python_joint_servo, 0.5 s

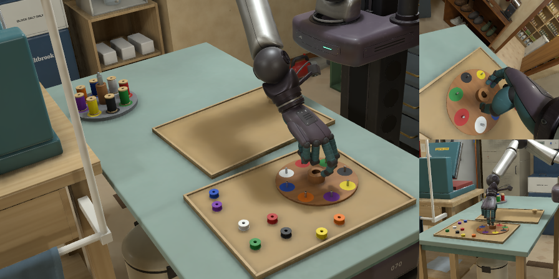R joints 0 62 50 94 -18 24 -59, 427 375 834, 0 0 -100, -14 99 0, 48, tips 15 15 124, 24 78 125, 6 78 125, -10 40 66, -22 39 60. Torso joints 676. Base. Camera 1058 1156 1501, -38 -77 -51, -87 49 -10
arm.servo_j([0.004, 1.090, 0.866, 1.635, -0.306, 0.422, -1.033])
arm.gripper.move(0.048)
arm.move_thumb(0.015, 0.015, 0.124)
arm.move_index(0.024, 0.078, 0.125)
arm.move_middle(0.006, 0.078, 0.125)
arm.move_ring(-0.010, 0.040, 0.066)
arm.move_little(-0.022, 0.039, 0.060)
torso.move(0.676)
base.move(0.000, 0.000, 0.000)

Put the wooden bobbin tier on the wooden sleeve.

arm.servo_j([-0.006, 1.137, 0.843, 1.626, -0.322, 0.389, -1.049])
arm.gripper.move(0.033)
arm.move_thumb(0.015, 0.025, 0.124)
arm.move_index(0.024, 0.072, 0.125)
arm.move_middle(0.006, 0.072, 0.125)
arm.move_ring(-0.010, 0.040, 0.065)
arm.move_little(-0.021, 0.039, 0.060)
